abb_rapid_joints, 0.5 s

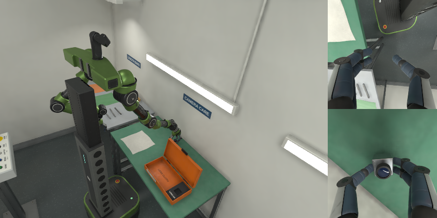R joints -5 28 35 -44 -38 -110, 634 -217 839, 1 -1 -100, -81 58 -1, 38, tips 0 -26 144, 12 29 146, -12 29 146. L joints -19 -55 131 0 -106 0, 84 220 970, 16 -6 -99, -93 32 -17, 46, tips 0 32 145, 12 -31 147, -12 -31 147. Torso joints 824. Base. Camera -522 -1159 2225, 59 58 -56, 73 -68 7
T_ROB_R: MoveAbsJ [-5.4,28.0,34.5,-43.5,-38.1,-109.9], vmax, fine, tool0;
T_ROB_R: g_MoveTo 37.8;
T_ROB_R: Set_thumb [0.0,-26.1,144.4];
T_ROB_R: Set_index [11.5,28.9,146.4];
T_ROB_R: Set_middle [-11.5,28.7,146.4];
T_ROB_L: MoveAbsJ [-18.9,-55.5,131.3,0.1,-106.1,0.2], vmax, fine, tool0;
T_ROB_L: g_MoveTo 45.7;
T_ROB_L: Set_thumb [0.0,32.0,145.5];
T_ROB_L: Set_index [11.5,-30.8,146.7];
T_ROB_L: Set_middle [-11.5,-30.8,146.7];
Set_torso [824.4];
Set_base [0.0,0.0,0.0];

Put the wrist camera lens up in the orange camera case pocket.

T_ROB_R: MoveAbsJ [-8.7,13.2,71.3,-34.0,-59.4,-121.2], vmax, fine, tool0;
T_ROB_R: g_MoveTo 22.8;
T_ROB_R: Set_thumb [0.0,-2.7,135.3];
T_ROB_R: Set_index [11.5,7.0,140.4];
T_ROB_R: Set_middle [-11.5,7.7,140.5];
T_ROB_L: MoveAbsJ [-18.8,-55.6,131.3,0.1,-106.0,0.1], vmax, fine, tool0;
T_ROB_L: g_MoveTo 45.6;
T_ROB_L: Set_thumb [0.0,32.1,145.9];
T_ROB_L: Set_index [11.5,-30.6,146.8];
T_ROB_L: Set_middle [-11.5,-30.6,146.8];
